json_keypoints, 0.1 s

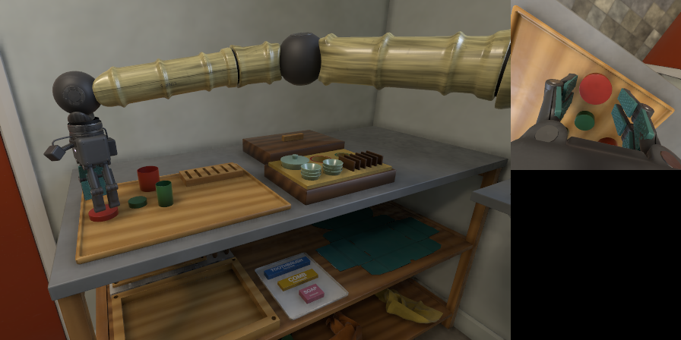R 951 -55 52, 0 0 -100, 91 -41 0, 71. Camera 380 364 349, 38 -86 -36, -92 -40 -1
{"arm": {"points": [951.3, -54.9, 172.3, 909.9, -35.9, 52.4, 992.5, -73.3, 52.2]}}

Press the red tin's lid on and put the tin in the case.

{"arm": {"points": [951.3, -54.7, 172.1, 909.9, -35.7, 52.2, 992.5, -73.2, 52.0]}}
